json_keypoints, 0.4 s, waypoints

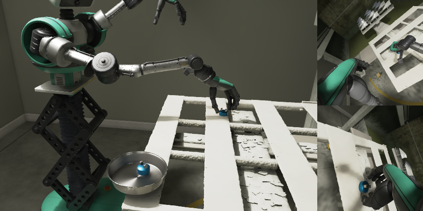R 743 -215 28, 22 -28 -94, 82 57 3, 48, tips 15 16 124, 21 78 125, 4 80 125, -12 79 122, -27 80 109. L 497 -28 335, 0 0 -100, -100 0 0, 96, tips 15 12 123, 21 -106 124, 4 -106 125, -13 -107 122, -28 -104 102. Camera 655 -1212 431, -16 91 -38, 99 17 0
{"right": {"points": [716.9, -181.8, 139.9, 715.4, -234.4, 26.7, 771.4, -195.3, 28.5], "thumb": [15.0, 15.9, 124.1], "index": [20.7, 78.2, 125.0], "middle": [4.1, 80.3, 125.4], "ring": [-12.4, 78.8, 122.0], "little": [-27.0, 80.4, 108.8]}, "left": {"points": [496.7, -27.7, 455.0, 438.6, -27.7, 335.0, 554.6, -27.7, 335.0], "thumb": [15.0, 11.9, 123.1], "index": [21.1, -105.6, 124.2], "middle": [4.0, -106.2, 125.3], "ring": [-12.6, -106.9, 121.5], "little": [-28.2, -104.4, 102.2]}}

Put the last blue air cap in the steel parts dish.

{"right": {"points": [716.9, -182.1, 130.4, 716.1, -233.9, 17.1, 771.2, -196.2, 19.2], "thumb": [15.0, 15.4, 123.8], "index": [20.6, 78.0, 125.0], "middle": [4.1, 77.3, 125.4], "ring": [-12.4, 78.3, 121.9], "little": [-27.1, 79.9, 108.7]}, "left": {"points": [496.0, -28.0, 455.5, 438.0, -27.9, 335.5, 554.0, -28.0, 335.5]}}
